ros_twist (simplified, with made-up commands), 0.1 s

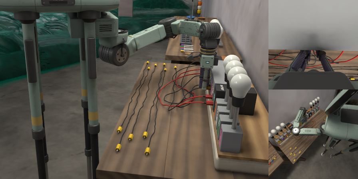R 594 -217 97, 1 0 -100, -40 -92 0, 14. Base. Camera -55 -1389 588, 25 90 -37, 97 -26 2

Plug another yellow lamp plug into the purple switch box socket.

twist: {linear: {x: 0.000, y: 0.000, z: 0.000}, angular: {x: 0.00, y: 0.00, z: 0.00}}
gripper: {position: 0.029}
cmd_vel: {linear: {x: 0.000, y: 0.000}, angular: {z: 0.00}}
